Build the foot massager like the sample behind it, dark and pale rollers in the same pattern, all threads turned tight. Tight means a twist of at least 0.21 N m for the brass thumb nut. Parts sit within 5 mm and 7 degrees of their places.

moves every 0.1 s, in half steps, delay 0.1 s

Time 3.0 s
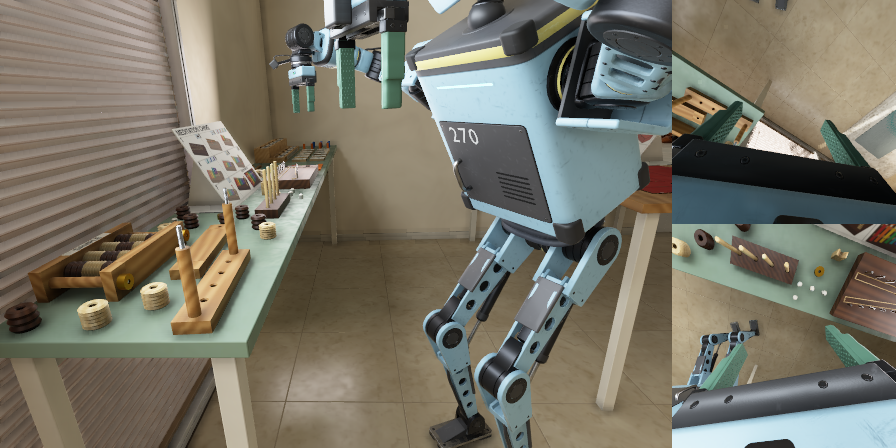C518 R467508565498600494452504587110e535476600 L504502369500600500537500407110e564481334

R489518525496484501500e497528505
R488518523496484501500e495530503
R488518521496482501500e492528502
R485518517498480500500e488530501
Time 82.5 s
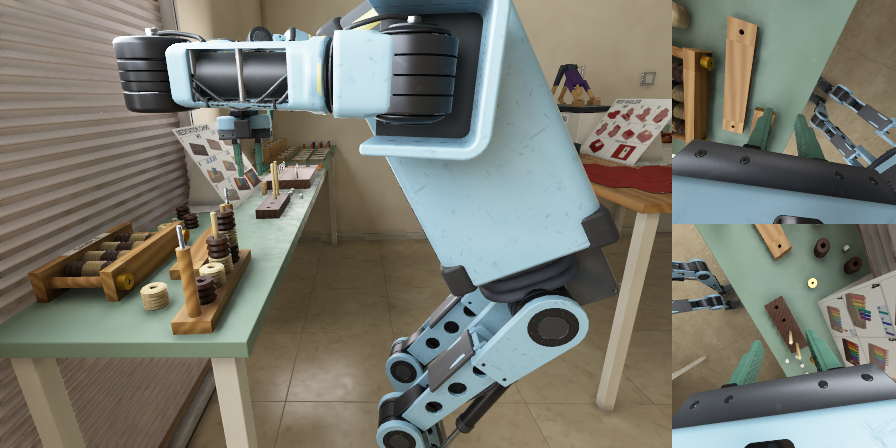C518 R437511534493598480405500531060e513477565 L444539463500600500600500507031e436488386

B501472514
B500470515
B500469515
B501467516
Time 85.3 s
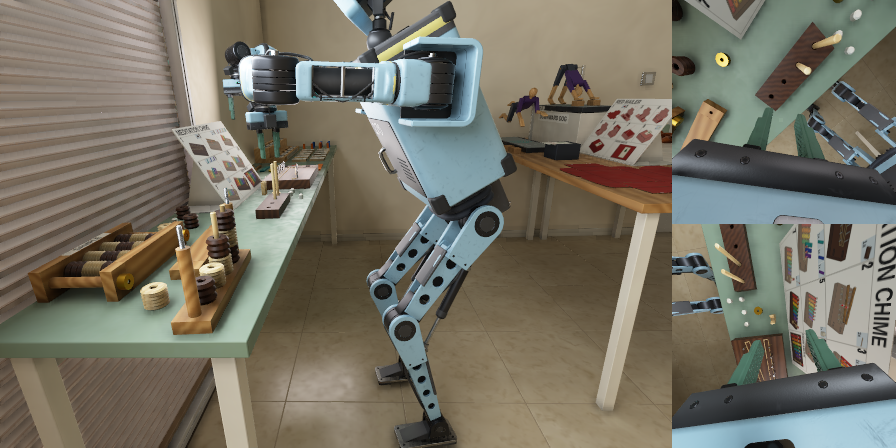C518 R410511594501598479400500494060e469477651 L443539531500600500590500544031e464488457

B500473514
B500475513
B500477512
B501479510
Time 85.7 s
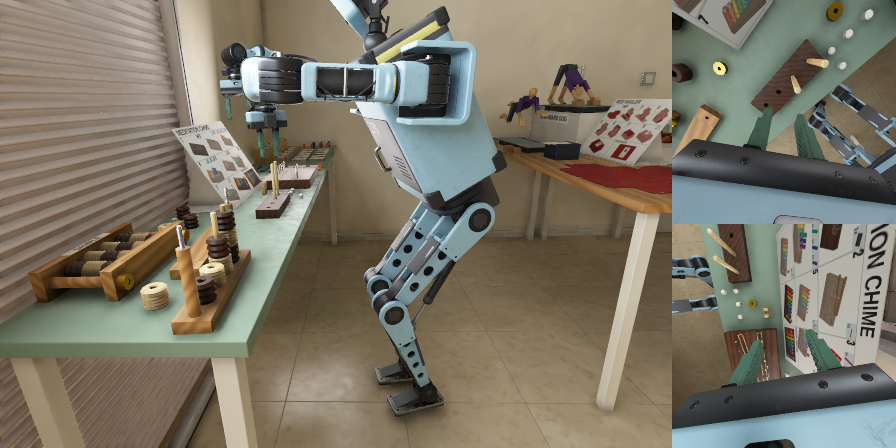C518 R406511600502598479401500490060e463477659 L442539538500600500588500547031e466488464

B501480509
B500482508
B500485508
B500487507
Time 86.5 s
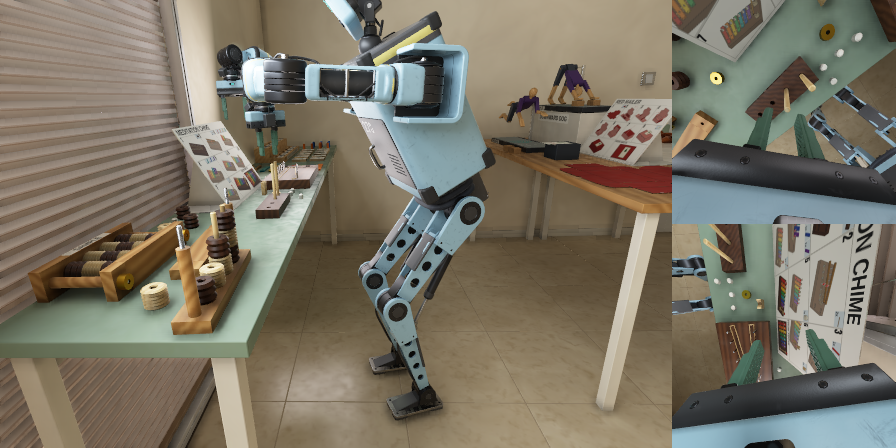C518 R402511605503598479401500486060e456478667 L440539545500600500586500551031e466488472

hold
hold
hold
R491490526 L504512501
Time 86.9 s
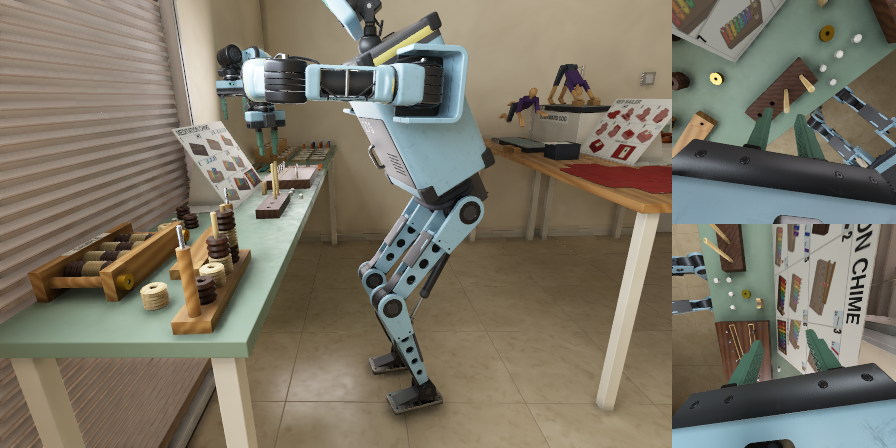C518 R402511605503598479401500486060e456478667 L440539545500600500586500551031e466488473

R479478558 L507522503
R467468585 L504518501
R460464602
R458466611e504484501 L502500500
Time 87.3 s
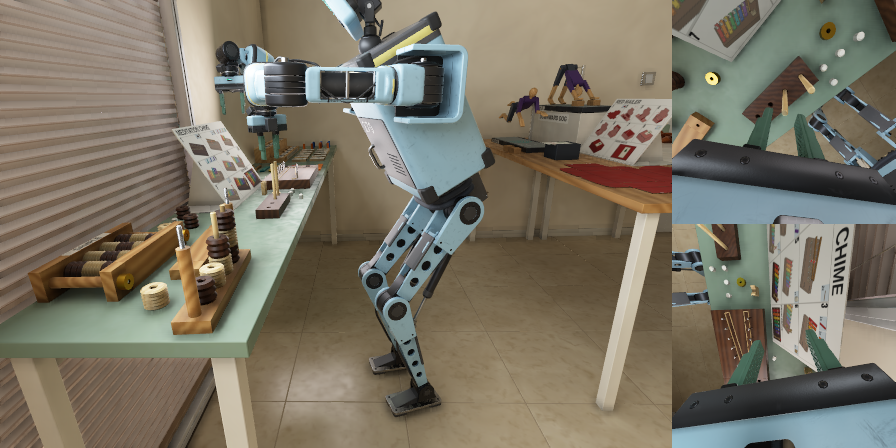C518 R395504622502598479401499486060e457477669 L441542545500600500586500551031e466490472

R457478613e501484496
R458508609502500500500
R462544598
R472586571
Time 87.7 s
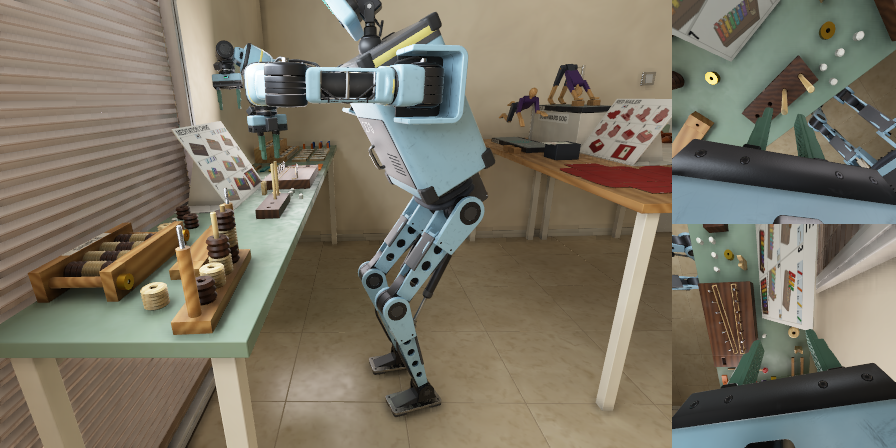C518 R386506645503598479401500486060e457477668 L441542545500600500586500551031e466490472

R483614545
R491626524e508546521
R497626513e510544518
R499626506e509546514
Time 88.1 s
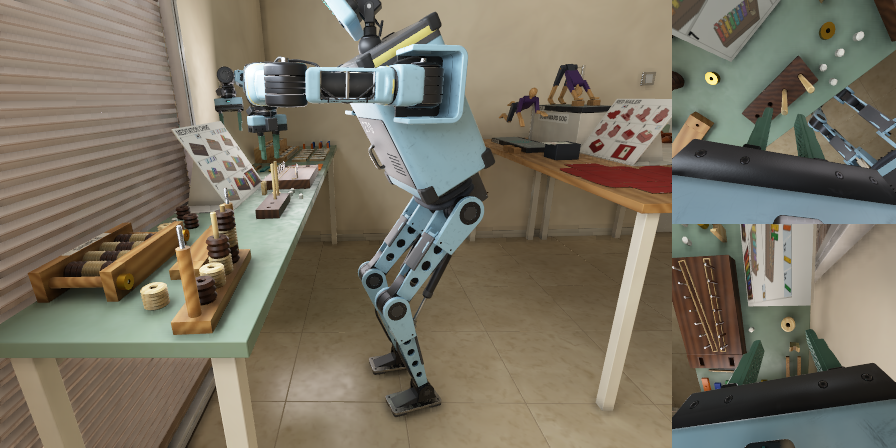C518 R383528652503598479401500486060e457484670 L441542545500600500586500551031e466490472

R499628504e501544506
R500620502
R500602500
R500582500
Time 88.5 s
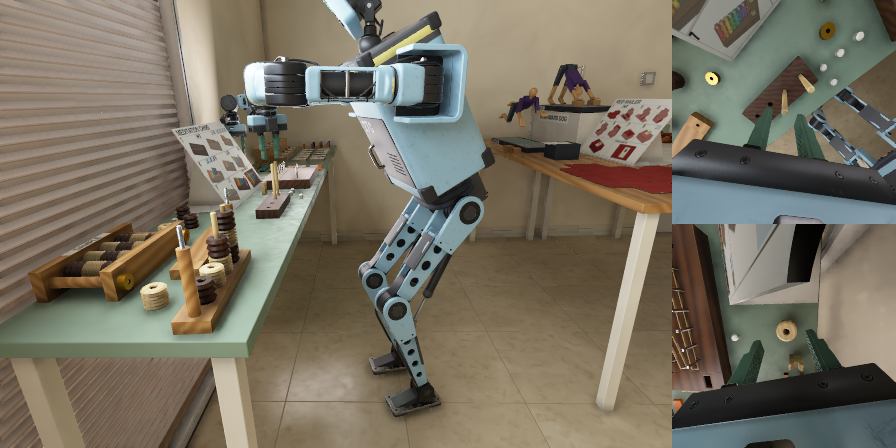C518 R383555652503598479401500486060e458494672 L441542545500600500586500551031e466490472

R500556500
R500528502
hold
R500500500
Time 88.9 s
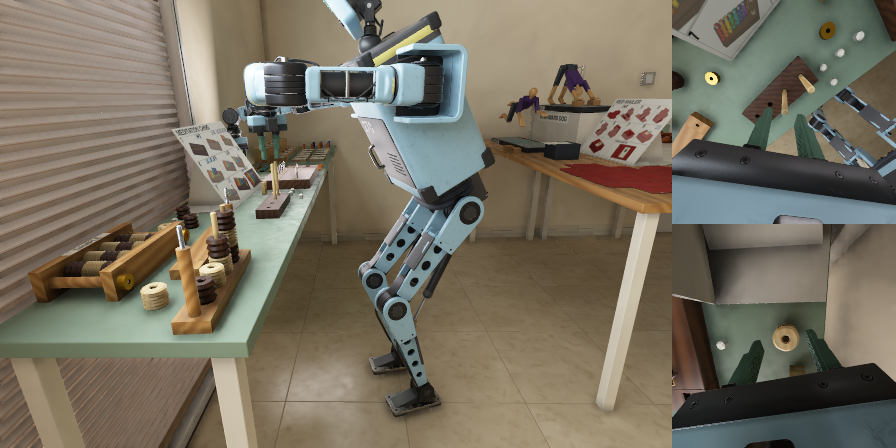C518 R383565652503598479401500486060e457500671 L441542545500600500586500551031e466490472

hold
hold
R500520500 L500518500
R498540502500498500500 L500536500
R498546502 L500546500
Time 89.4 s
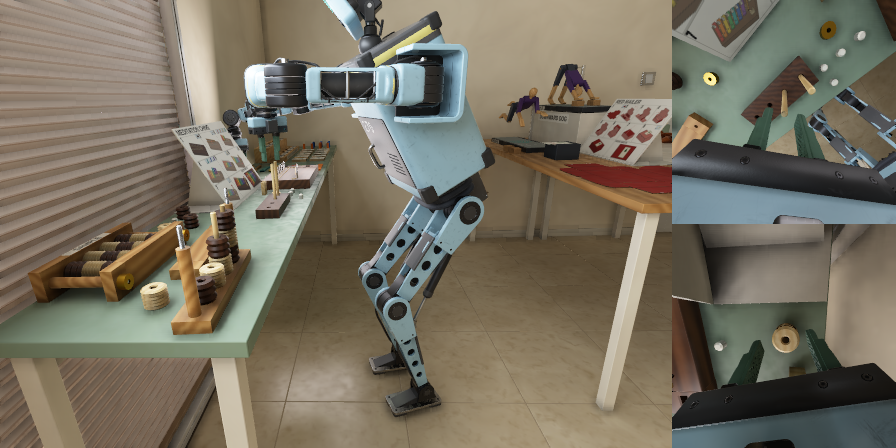C518 R383568652503598479401500486060e457500671 L441544545500600500586500551031e466491472

R498538502 L500546500
R500522502 L502542502
L502534500
R500500500 L500518500
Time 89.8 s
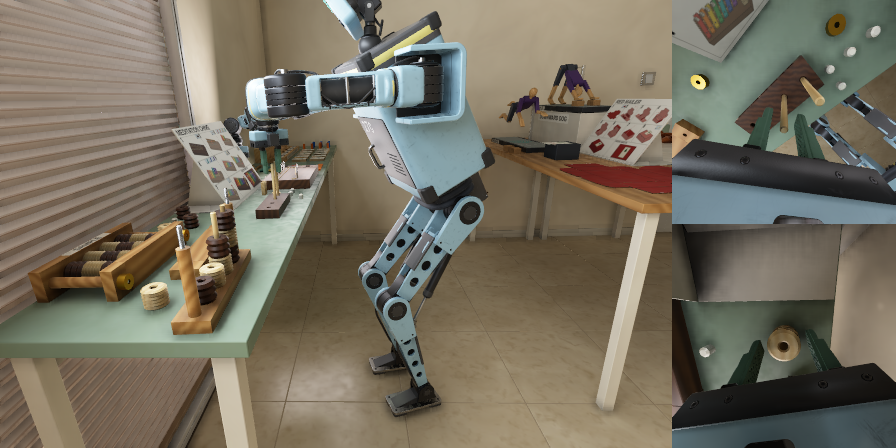C518 R383575653503598479401500485060e456504669 L441554545500600500586500551031e466496472

hold
L500500500
R500500500502500500469 L500500500502500500468
hold
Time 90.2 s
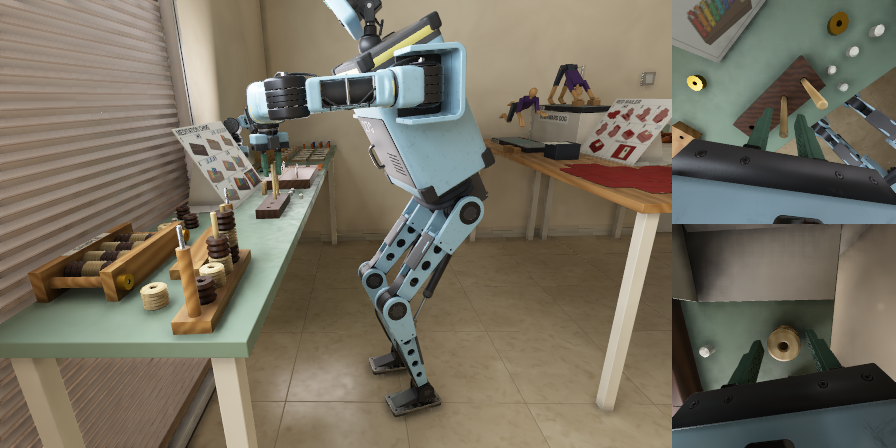C518 R383575653503598480401500485054e456504669 L441555545500600500586500551029e467497472

R500500498500500500500 L500500500500500500500
hold
hold
hold
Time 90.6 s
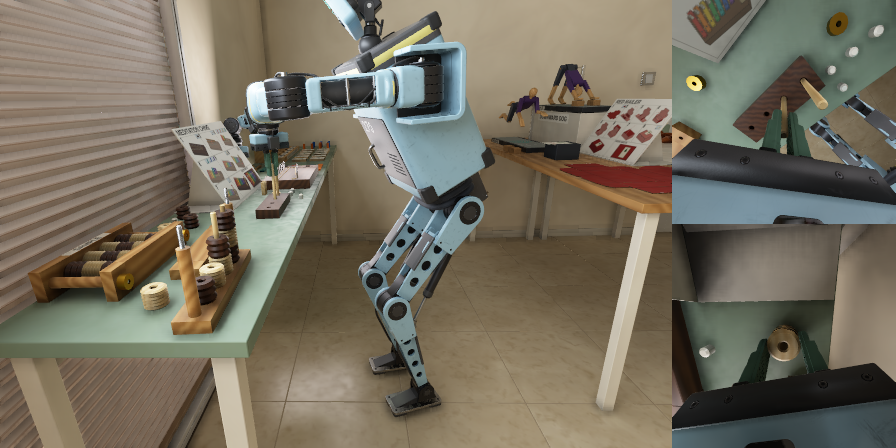C518 R383575653503598480401500485041e456504669 L441555545500600500586500551009e467497472

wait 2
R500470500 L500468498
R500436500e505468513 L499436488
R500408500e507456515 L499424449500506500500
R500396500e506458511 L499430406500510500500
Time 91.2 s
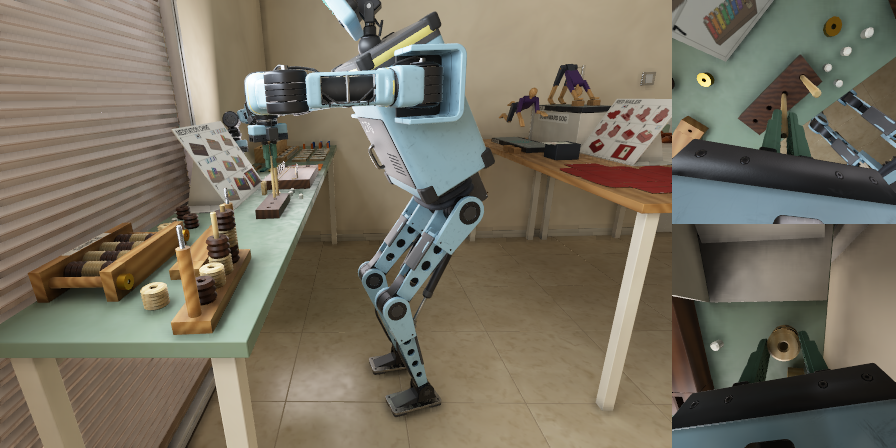C518 R383563653503598480401500485041e457498671 L441545541500600500587500549009e468492468

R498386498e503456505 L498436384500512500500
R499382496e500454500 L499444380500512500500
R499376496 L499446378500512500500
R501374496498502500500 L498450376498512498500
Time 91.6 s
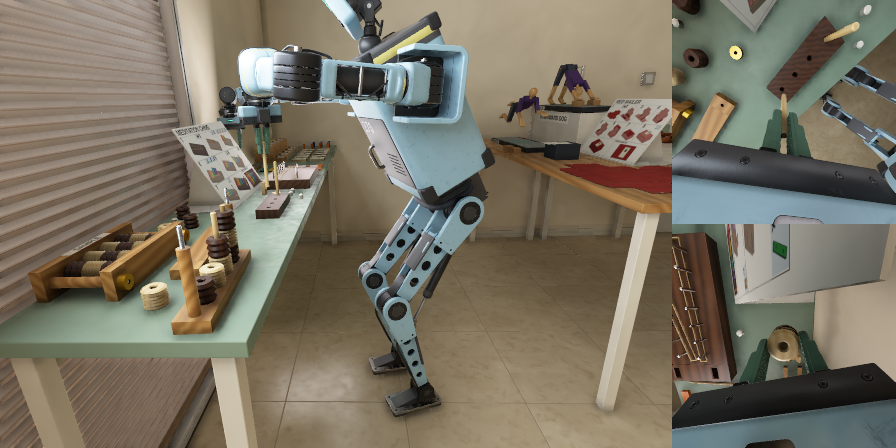C518 R383541653503598480401500485039e458491672 L441533518499600501591500542009e475487452

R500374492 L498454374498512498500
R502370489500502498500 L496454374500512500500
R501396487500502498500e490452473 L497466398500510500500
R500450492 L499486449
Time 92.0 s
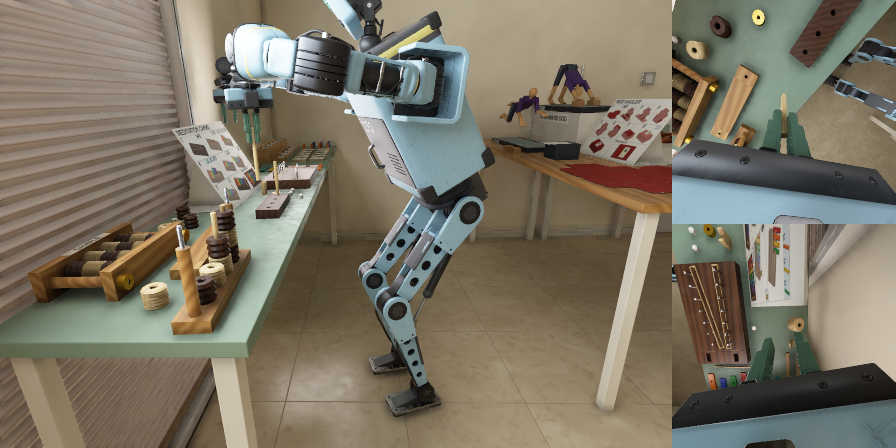C518 R383511650503598479401500487029e456478667 L440522489500600501594500533009e491484433

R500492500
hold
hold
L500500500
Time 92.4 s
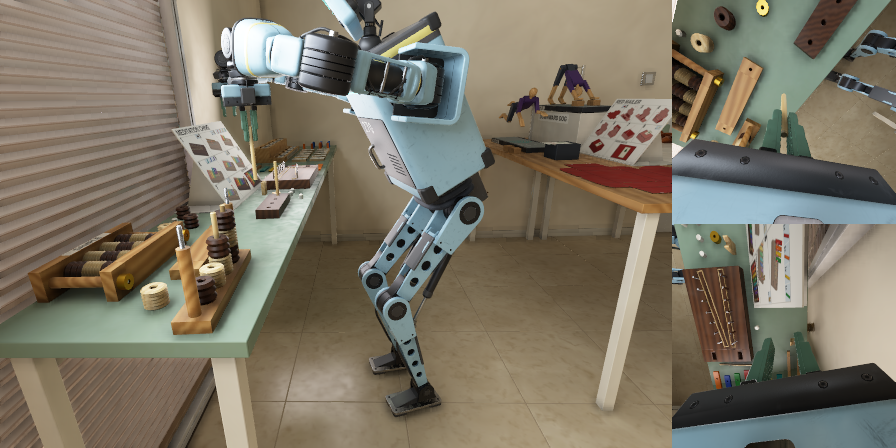C518 R383510651503598479401500487029e456478667 L440522488500600500594500533009e491484432

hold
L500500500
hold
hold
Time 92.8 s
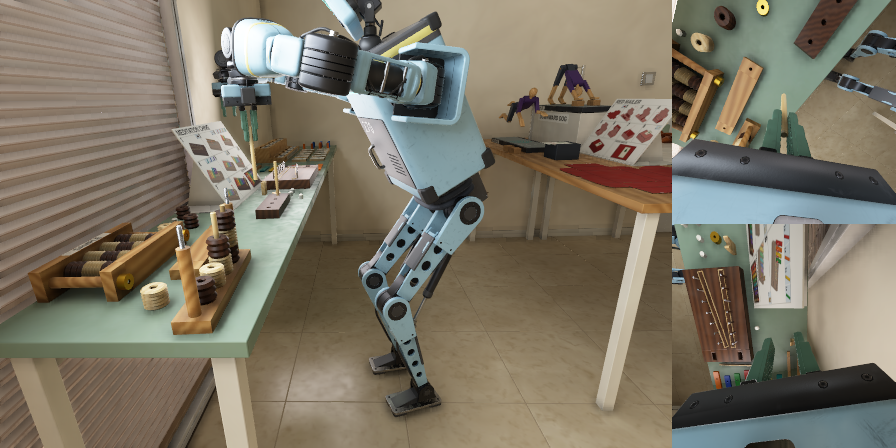C518 R383510651503598479401500487029e456478667 L440522488500600500594500533009e491484432

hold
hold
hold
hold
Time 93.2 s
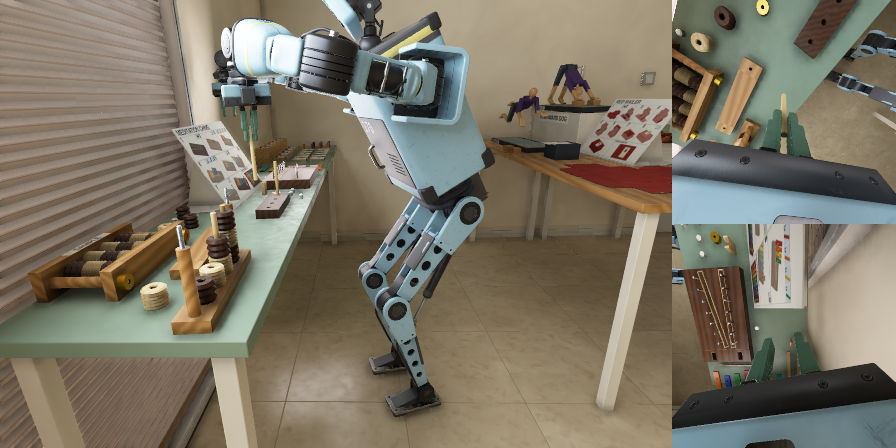C518 R383510650503598479401500487029e456478667 L440522488500600500594500533009e491484432

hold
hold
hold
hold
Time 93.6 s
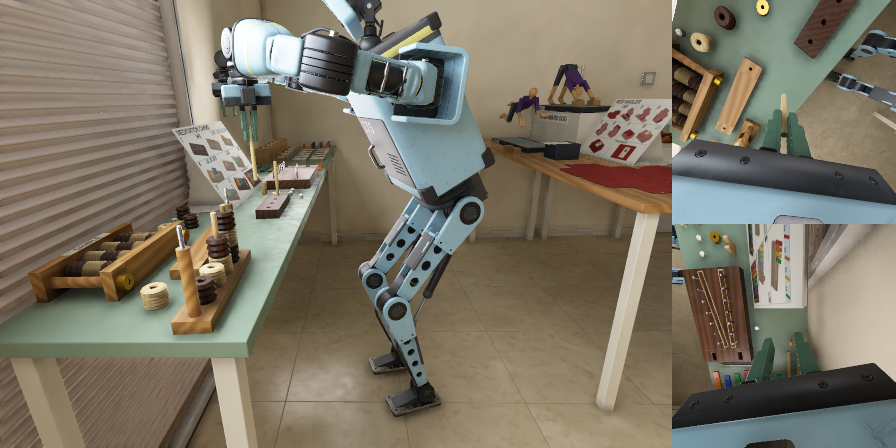C518 R383510650503598479401500487029e456478667 L440522488500600500594500533009e491484432

hold
R501528504500494500531 L499490476500502500500
R503560505500488500500 L499478445500506500500
R504578507500486500500 L499472416500508500500e546474466
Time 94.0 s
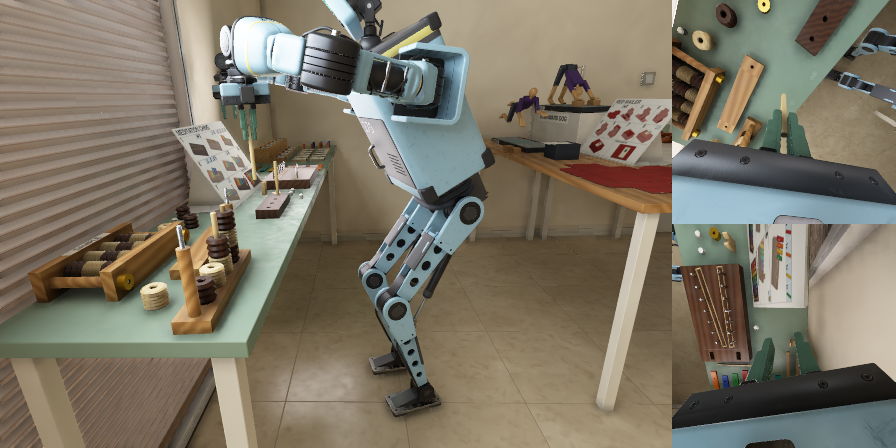C518 R383516651504598479402500483043e456481668 L440520482500600500595500531009e494484430

R503584505500484500500 L499470398500510500500e552474464
R504588507500484500500 L498470384500512500500e548490467
R504586507500484500500 L497478382498512500500e547500470
R501572506500486500500 L497482380498512500500e542500475
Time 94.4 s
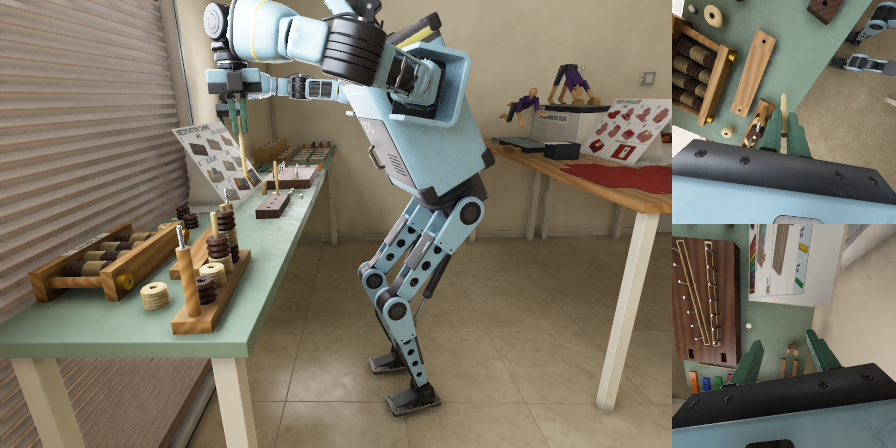C518 R384533652506598480404500473060e457486670 L440514461500600501597500524009e502481424

R501552504500490500500 L497484380498512500500e535500480
R503528503 L499492380500514500500
R500508502500498502500 L499498380500514500500
L499506380498512500500
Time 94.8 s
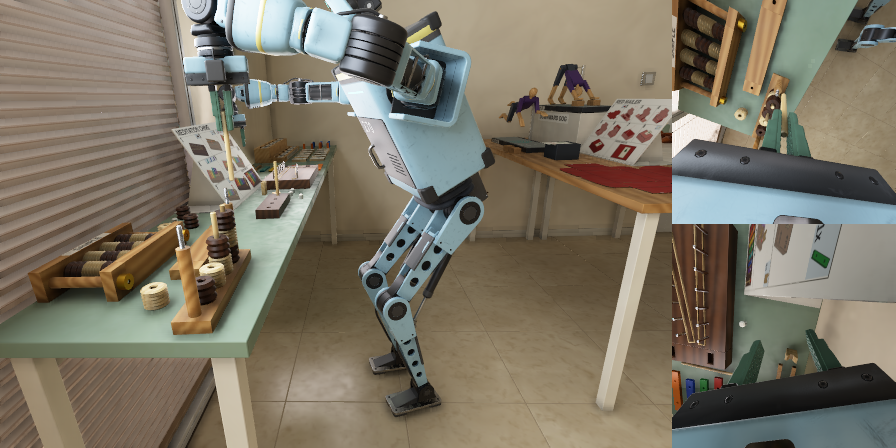C518 R384542653507598480406500466060e457491671 L439512432500600501599500513009e511481419

L498516384498512500500
R500500500 L497534388498512500500
L496552396498512500500
L497570419498508500500
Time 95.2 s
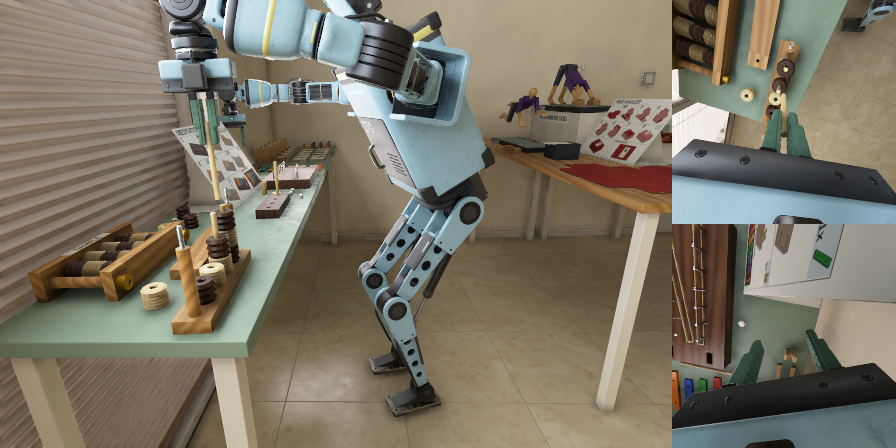C518 R384542653507598480406500466060e457491671 L439519407500600501600500504009e512484418

L497578446498506500500
L496568470
L498550488
L500528498
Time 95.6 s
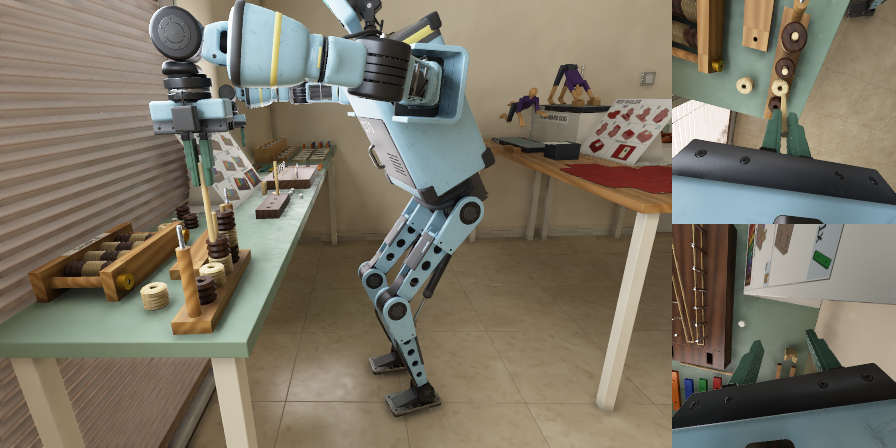C518 R384542653507598480406500466060e457491671 L439532399500600500600500502009e512488418

hold
hold
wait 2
R525496511500512500540 L492520500502502500500
R550490524500526500540 L486540501
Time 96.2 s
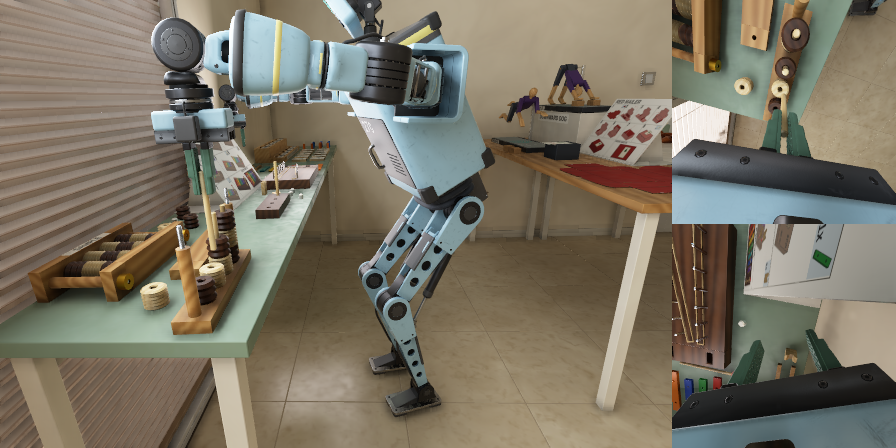C518 R385542653507598480406500467060e459491674 L438534399500600500600500502009e512490418

R564488533500534500540 L488540502e489508504
R571490534500536500531 L494530501
R573494536502536500500 L498528500
R573496536502536500500 L500532500
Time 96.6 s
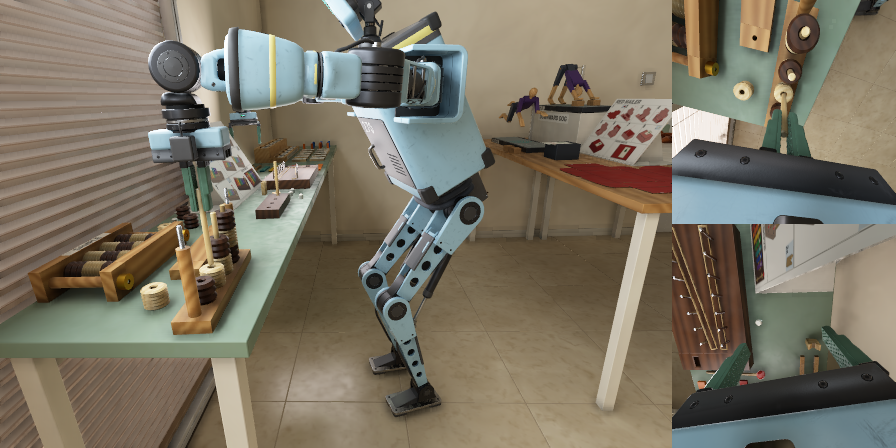C518 R399540660501598480400500492110e476491687 L436542399500600501600500501009e511492418

R573498536500536500500 L500536498
R573500538500538498500 L500540500
R573500538500538498500 L500536500
R573500536500536500500 L500528500
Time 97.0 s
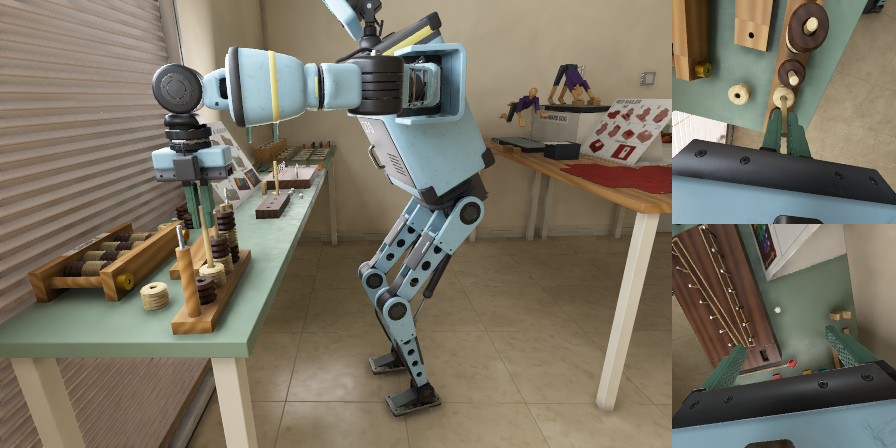C518 R413540668496598481401500517110e490493694 L436550399500600501600500501009e511495418

R573502536500536500500 L500524500
R573504538500536498500e583514517 L500522500
R573506538500536498500e582518511 L500514500
R573508536502536500500e583518507
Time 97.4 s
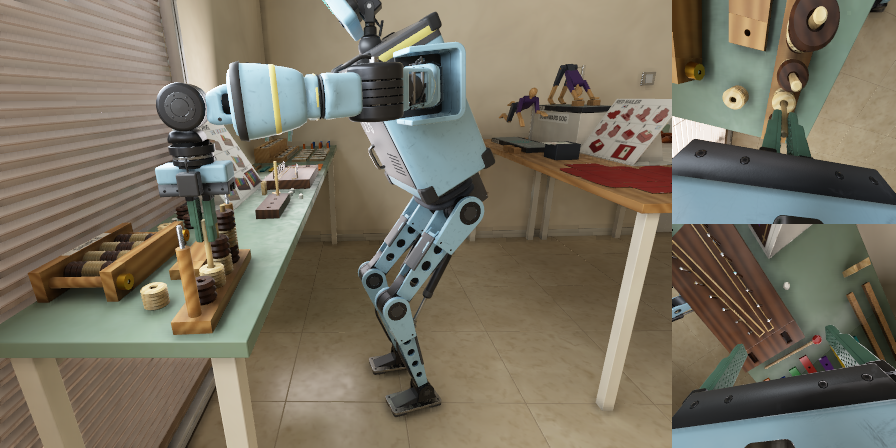C518 R431540677491598483412500547110e514496700 L436555399500600501600500501009e511498418

R573508536502536500500e586514500
R573510536500536498500e587514496
R573512538500536498500
R573514538502536500500
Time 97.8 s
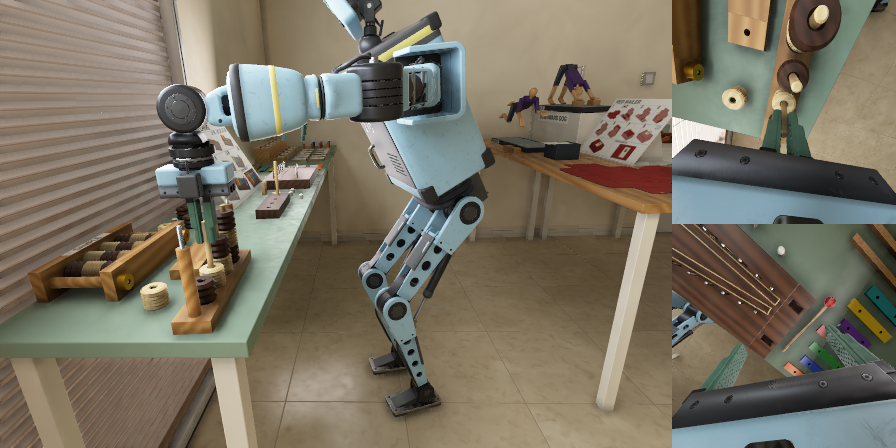C518 R445542684487598486426500567110e528498699 L436555399500600501600500501009e511497418

R573518538502538500500
R573520536500536498500e577510478
R573524538500536498500e578512473
R573528538502536500500e575514468
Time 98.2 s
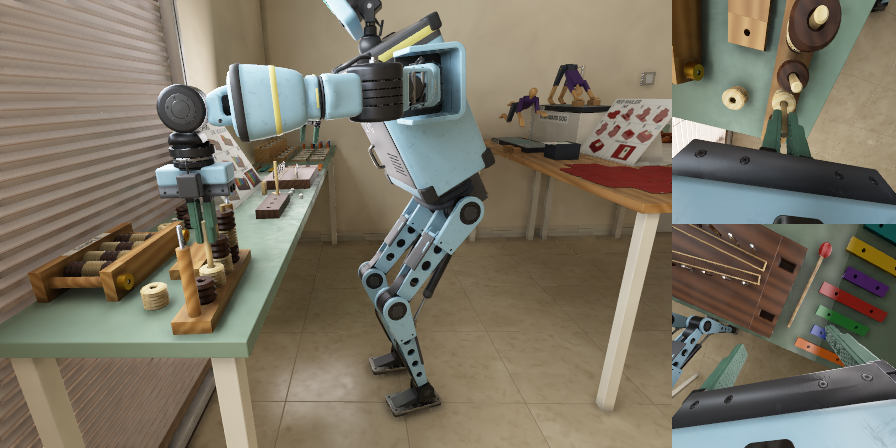C518 R461546692484598490447500585110e546500696 L436555399500600501600500501009e511497418

R575534535502536500500e573510466 Le500498500
R575542537500536498500e570514463 L502504500
R571552536500536500500e562510462
R571568534500534498500e555518462
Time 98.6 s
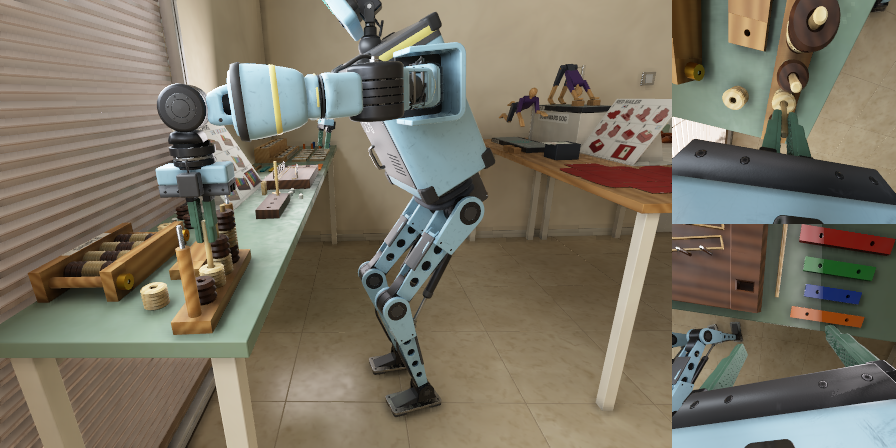C518 R477553701482598495472500596110e562502688 L436555399500600501600500501009e511497418

R559576526502528498500e535502474
R543582520502520498500e518476490
R525570513502512500500e504466501
R514552507e491474508
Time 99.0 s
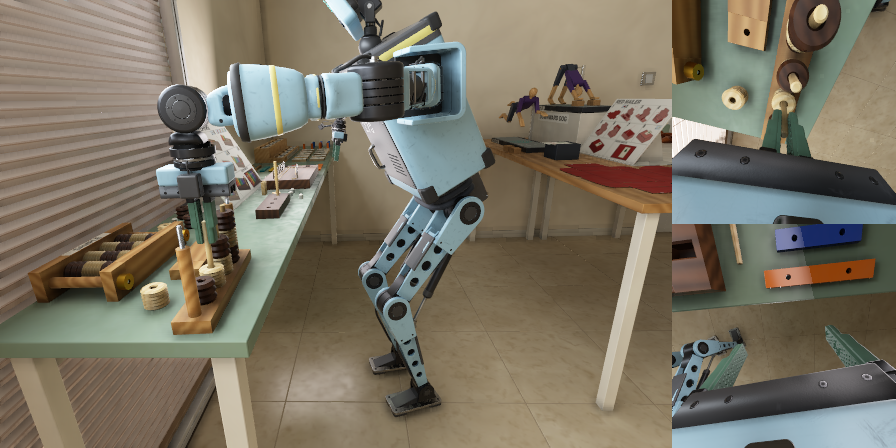C518 R490572707483599499495500600110e571500683 L436555399500600501600500501009e511497418

R505528503500502500500e495488505
Re498494502
hold
hold
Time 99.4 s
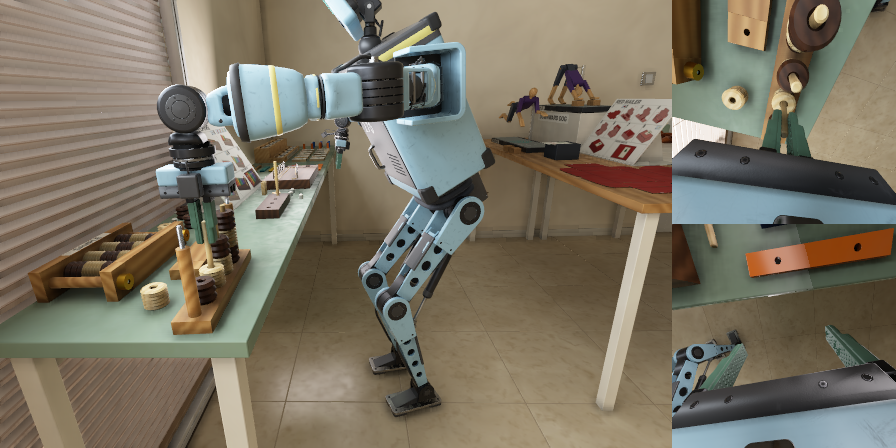C518 R491577708483598499496500600110e570498684 L436555399500600501600500501009e511497418

hold
L500504500502500500523
hold
hold
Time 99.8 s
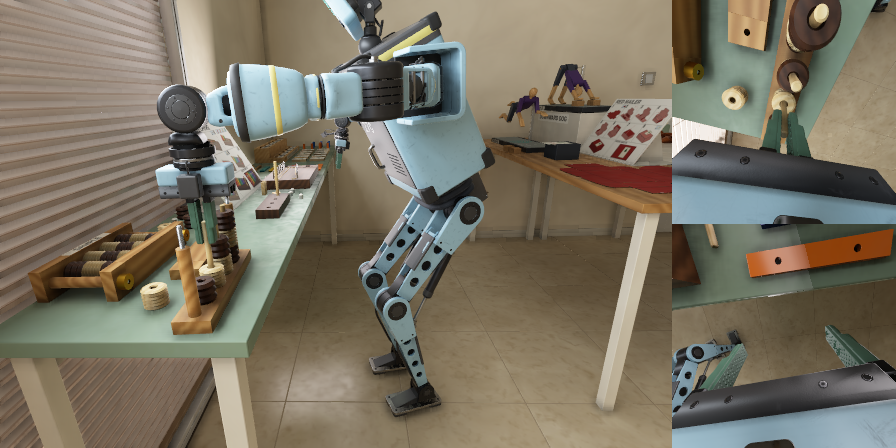C518 R491577708483598499496500600110e570498684 L436556399500600502600500501023e511497418

hold
hold
hold
L500482500
